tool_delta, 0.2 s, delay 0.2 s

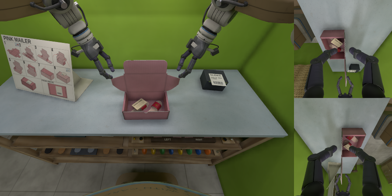R 146 324 420, -35 94 -2, -1 -2 -100, 32, tips 0 -24 146, 0 24 147. L -157 325 413, 35 94 0, -2 1 100, 31, tips 0 25 146, 0 -23 146. Base. Head 0 50. Camera 532, 0 77 64, 100 0 0

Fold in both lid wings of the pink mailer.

R496495500500500500501t500500500i500501500 L498507498500500501501t500500500i500499500 B500500500
